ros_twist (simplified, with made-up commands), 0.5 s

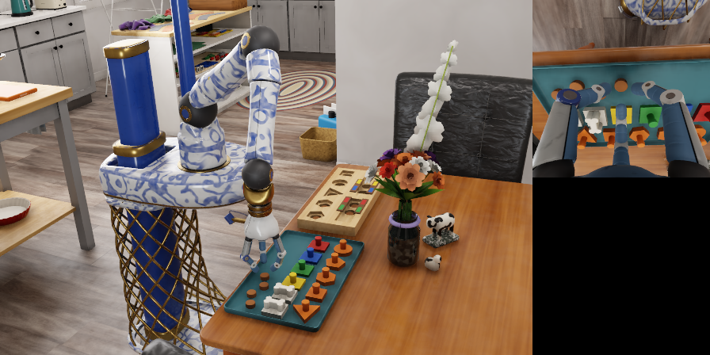R 365 -260 784, 0 1 -100, 54 84 0, 34, tips 0 -25 146, 21 13 146, -22 12 147. Base. Camera 943 -1432 1604, -39 83 -41, 91 40 -6

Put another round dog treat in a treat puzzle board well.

twist: {linear: {x: 0.000, y: 0.002, z: -0.062}, angular: {x: 0.01, y: -0.02, z: 0.00}}
gripper: {position: 0.022}
thumb: {thumb_x: 0.000, thumb_y: 0.015, thumb_z: 0.000}
index: {index_x: -0.012, index_y: -0.004, index_z: 0.000}
middle: {middle_x: 0.011, middle_y: -0.007, middle_z: -0.002}
cmd_vel: {linear: {x: 0.000, y: 0.000}, angular: {z: 0.000}}
